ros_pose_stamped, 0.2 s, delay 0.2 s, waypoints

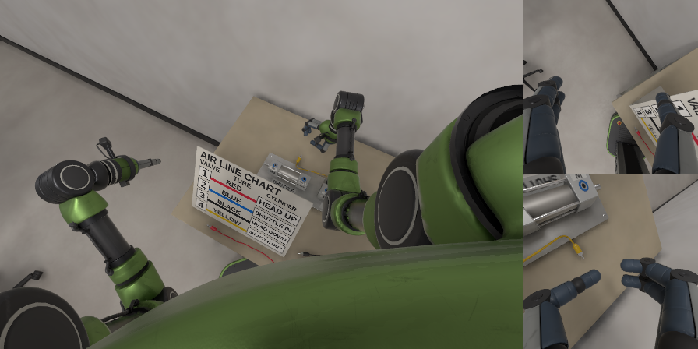R 514 -359 997, 44 40 -80, 80 23 55, 25, tips 0 -21 129, 12 20 131, -12 21 131. L 490 247 1174, 47 13 -87, 9 -99 -10, 126, tips 0 75 145, 12 -74 147, -12 -74 147. Base. Head -19 67. Camera 89 -20 1822, 37 -13 -92, -32 -95 0
right_pose: {position: {x: 0.5139, y: -0.3592, z: 0.9972}, orientation: {x: 0.541, y: 0.781, z: 0.306, w: 0.069}}
right_gripper: {position: 0.0249}
right_thumb: {thumb_x: 0.0000, thumb_y: -0.0215, thumb_z: 0.1295}
right_index: {index_x: 0.0115, index_y: 0.0205, index_z: 0.1306}
right_middle: {middle_x: -0.0115, middle_y: 0.0207, middle_z: 0.1308}
left_pose: {position: {x: 0.4902, y: 0.2469, z: 1.1743}, orientation: {x: -0.967, y: -0.034, z: -0.245, w: 0.058}}
left_gripper: {position: 0.1261}
left_thumb: {thumb_x: 0.0000, thumb_y: 0.0752, thumb_z: 0.1454}
left_index: {index_x: 0.0115, index_y: -0.0741, index_z: 0.1465}
left_middle: {middle_x: -0.0115, middle_y: -0.0741, middle_z: 0.1465}
base: {forward: 0.0000, left: 0.0000, turn_left: 0.000}
head: {pan: -0.329, tilt: 1.162}

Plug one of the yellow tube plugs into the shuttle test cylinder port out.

right_pose: {position: {x: 0.5077, y: -0.3465, z: 0.9372}, orientation: {x: 0.489, y: 0.858, z: 0.157, w: 0.024}}
right_gripper: {position: 0.0250}
right_thumb: {thumb_x: 0.0000, thumb_y: -0.0215, thumb_z: 0.1294}
right_index: {index_x: 0.0115, index_y: 0.0203, index_z: 0.1305}
right_middle: {middle_x: -0.0115, middle_y: 0.0210, middle_z: 0.1307}
left_pose: {position: {x: 0.4897, y: 0.2463, z: 1.1738}, orientation: {x: -0.967, y: -0.034, z: -0.245, w: 0.058}}
base: {forward: 0.0000, left: 0.0002, turn_left: 0.001}
head: {pan: -0.327, tilt: 1.147}
